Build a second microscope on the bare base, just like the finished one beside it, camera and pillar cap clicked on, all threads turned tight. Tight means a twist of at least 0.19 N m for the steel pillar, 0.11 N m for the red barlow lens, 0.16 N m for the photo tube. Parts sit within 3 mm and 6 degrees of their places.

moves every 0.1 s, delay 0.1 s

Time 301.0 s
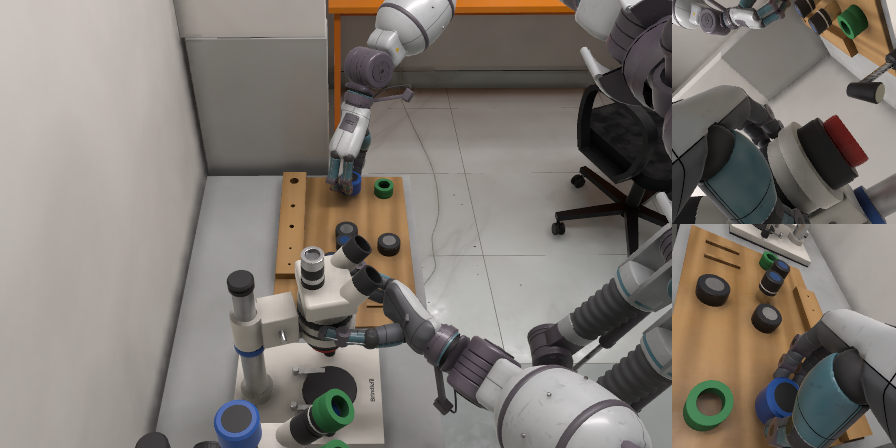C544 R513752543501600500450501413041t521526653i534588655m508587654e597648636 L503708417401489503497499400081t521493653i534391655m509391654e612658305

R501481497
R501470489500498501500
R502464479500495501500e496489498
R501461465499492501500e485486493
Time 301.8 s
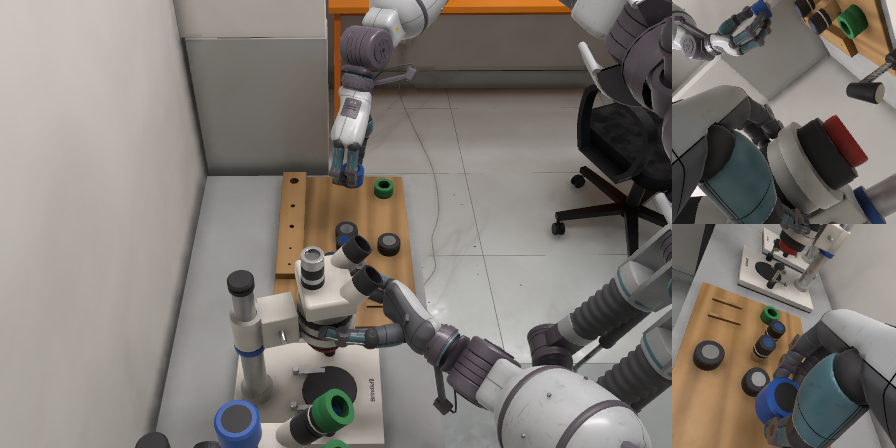C544 R513726519498600500466499406041t521526653i534588655m508587654e586639630 L503708417401489503497500400081t521493653i533391655m509391654e612659305

R494465449499490501500e463482475
R493466449499490500500e462482472
R492465449499490501500e462480468
R491465449500491501500e463483467
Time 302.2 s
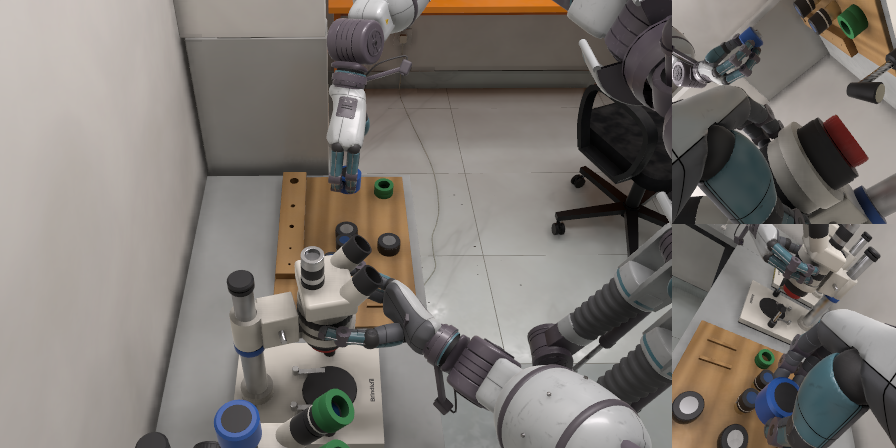C544 R510711498497600499480498402041t521526653i534588655m508587654e570631618 L503708418401489503497499400081t521493653i534391655m509391654e612658305

R491465449500491501500e465484466
R491463449500491500500e466483463
R491464450500491500500e467483460
R490466450500491500500e469486460
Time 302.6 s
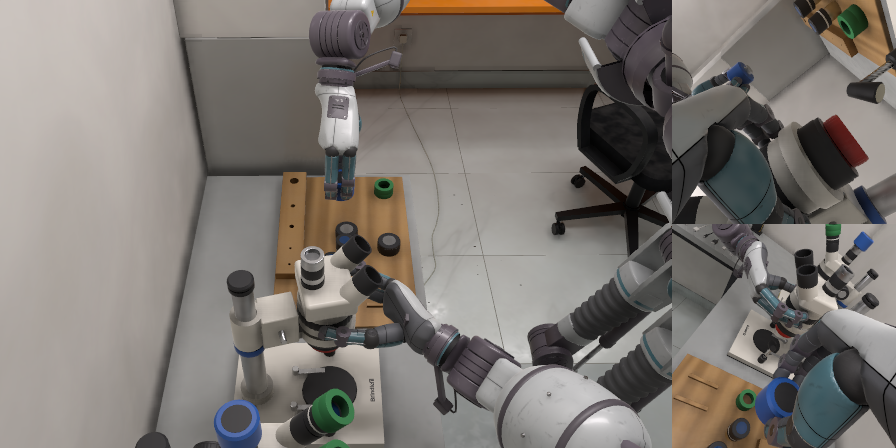C544 R506696477497600499493499400041t521526653i534588655m508587654e556624603 L503708418401489503497499400081t521493653i534391655m509391654e612658305

R490465450500491501500e471485458
R490463449500492501500
R491465449500492500500
R490464449500492500500
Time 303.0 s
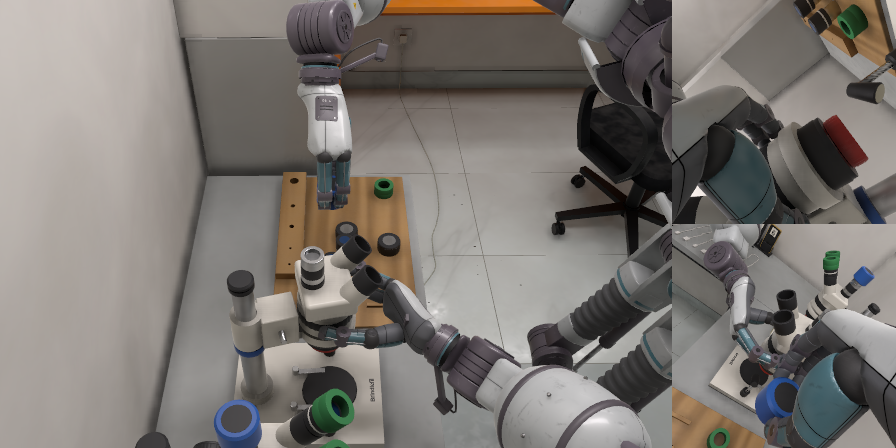C544 R502681456497600499506499400041t521526653i534588655m508587654e544618584 L503708417401489503497500400081t521493653i534391655m509391654e612658305

R490467449501492500500
R491468448501492500500
R492469447501492499500
R494473448501492499500
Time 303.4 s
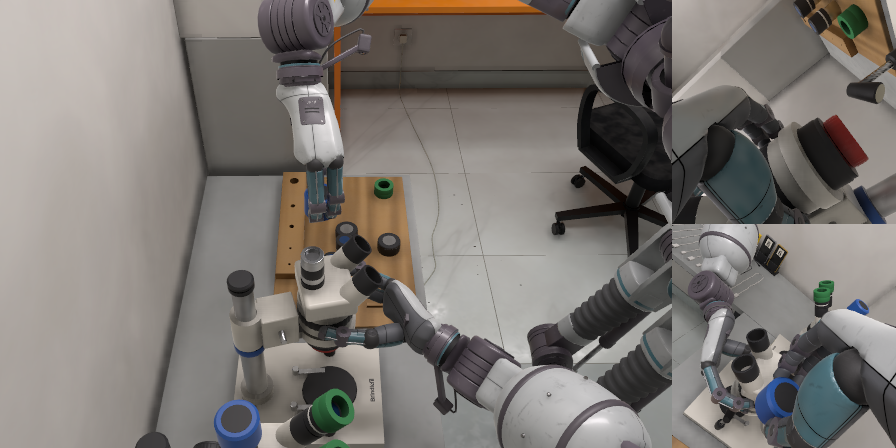C544 R498668435498600500517500402041t521526653i534588655m508587654e535614562 L503708417401489503497499400081t521493653i534391655m509391654e612658305

R495479451501493500500t501529492
R496489461500496500500
R498500473
R499509488
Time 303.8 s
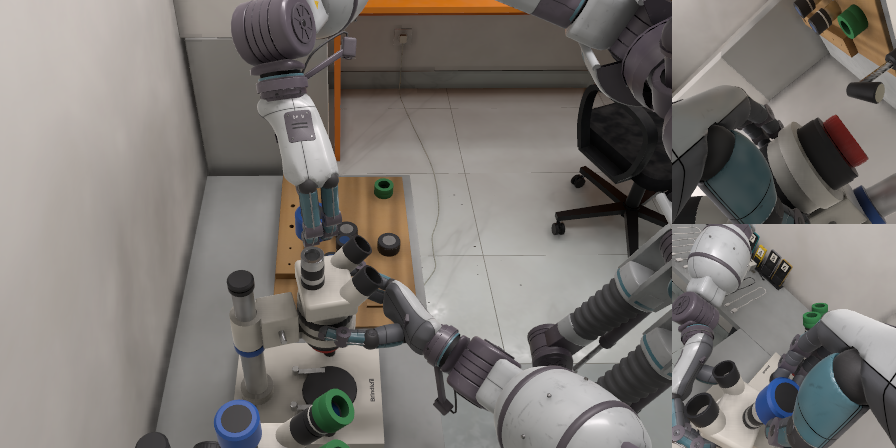C544 R496663418499600501524501403041t520526653i534587655m508587654e531613544 L503708417401489503497500400081t521492653i534391655m509391654e612658305

R499512497
R499509501
hold
hold
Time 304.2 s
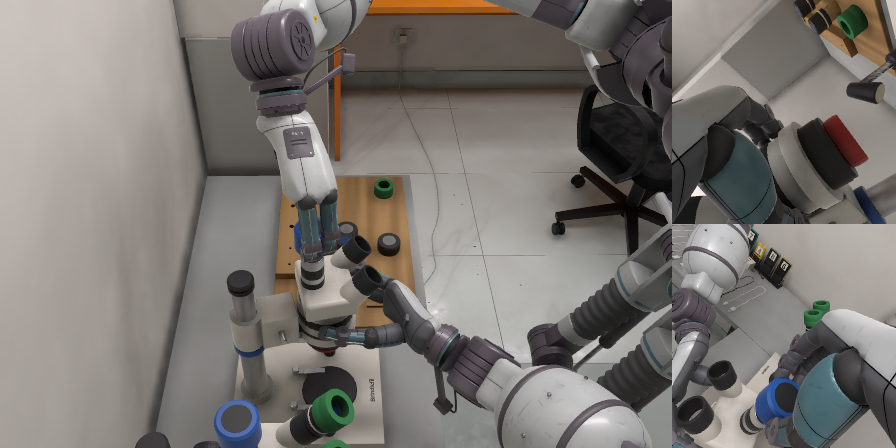C544 R496666417499600501524501403041t520526653i534587655m508587654e530614543 L503708417401489503497499400081t521493653i534391655m509391654e612658305

hold
R500502500
R500504500
R500505500501500500500
